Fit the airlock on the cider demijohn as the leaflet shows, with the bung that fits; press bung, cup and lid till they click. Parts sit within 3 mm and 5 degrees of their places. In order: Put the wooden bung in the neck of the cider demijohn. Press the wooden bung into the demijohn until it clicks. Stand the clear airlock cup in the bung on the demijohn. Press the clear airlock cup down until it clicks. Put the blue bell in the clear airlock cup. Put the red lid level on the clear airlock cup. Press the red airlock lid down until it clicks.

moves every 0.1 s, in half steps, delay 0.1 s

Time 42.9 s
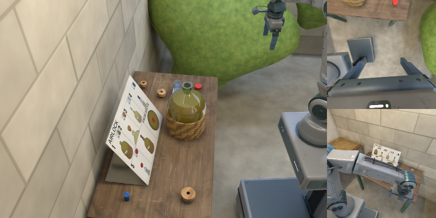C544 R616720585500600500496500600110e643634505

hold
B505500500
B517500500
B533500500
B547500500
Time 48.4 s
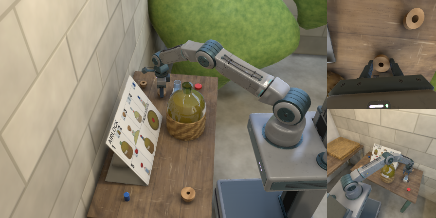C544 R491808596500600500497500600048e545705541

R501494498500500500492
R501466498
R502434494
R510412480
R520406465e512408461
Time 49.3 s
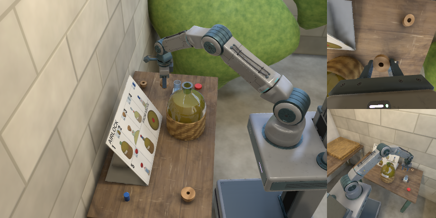C544 R497780585499600501497499600048e552675528

R531412441
R530410442
R530410442
R530412442
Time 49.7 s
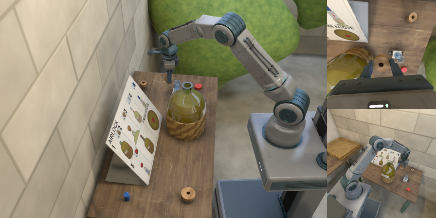C544 R503762573499600501497499600048e561659518

R531412441
R531412441
R531414441
R532418436
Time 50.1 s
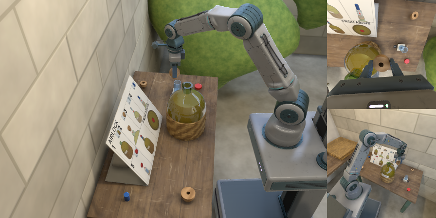C544 R508745562500600501497499600048e570649510

R537428430
R540440422
R539464424
R533484435
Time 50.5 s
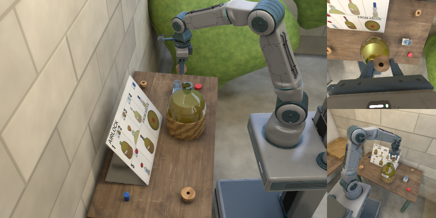C544 R516730548500600501497499600048e584639500

R520498462
R505500486
R498500499497500500500
hold
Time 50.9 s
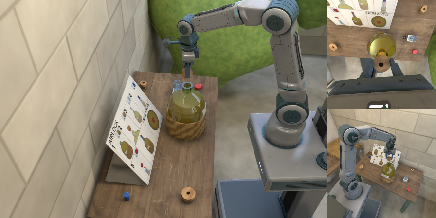C544 R520728539500600501497499600048e590636496

hold
R503520502
R506538502
R508548503
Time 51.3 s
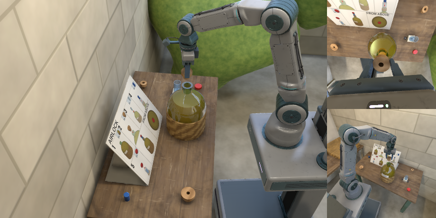C544 R521731539500600500497500600048e589637496

R506544502
R504536501
R502526501
hold
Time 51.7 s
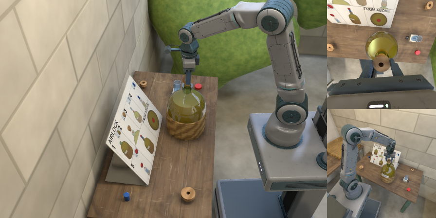C544 R522738540500600500497500600048e587638497

R500504500
hold
R501502498500500500504
hold
R501496498
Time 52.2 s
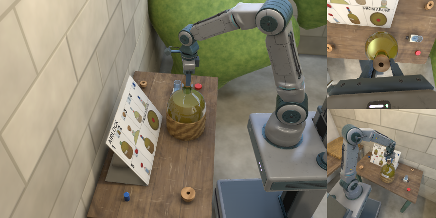C544 R522740540499600500497500600048e587638497

R500490500
R498492499
R497500498
R498510496
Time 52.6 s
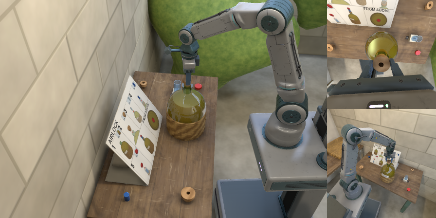C544 R522739539500600500497500600048e587638497

R498514499
R500510500
hold
hold
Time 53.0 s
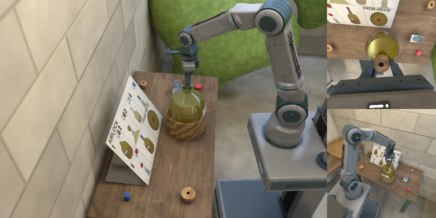C544 R521741539500600500497500600048e586638497

hold
R500508500
R500516500
R500522500
R500520500501500498510
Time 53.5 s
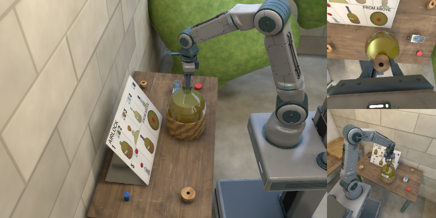C544 R521743539500600500497500600047e585639498

R500514500
R500506500500500500500
hold
R500496500
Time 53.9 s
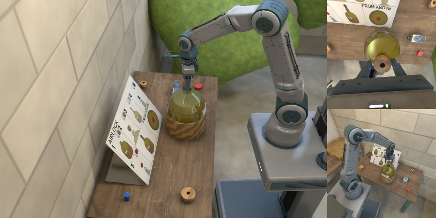C544 R521745539500600500497500600058e584639498

R500480500
R500466500
R501472498
hold
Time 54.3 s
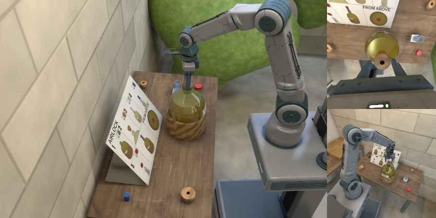C544 R521740539500600500497500600058e586638497

R500500500
R502500501500500500468
hold
R500500500
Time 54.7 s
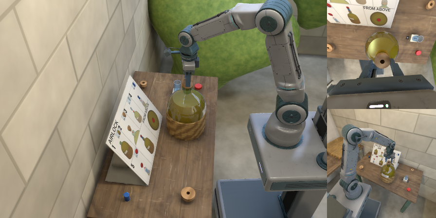C544 R522740539500600500497500600026e586638497

hold
R500502500
R500510500
R500518500
R500520500
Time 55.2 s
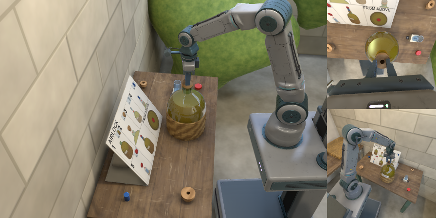C544 R522741539500600500497500600026e586638497

R500528500
R500534500
R500538500
hold
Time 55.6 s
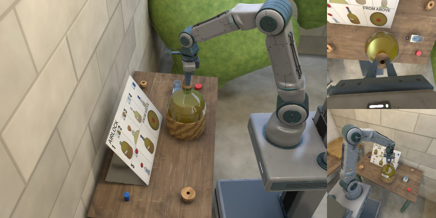C544 R522741539499600501497499600026e586638498

R499538502
hold
hold
R498504506
R495474516500500500512
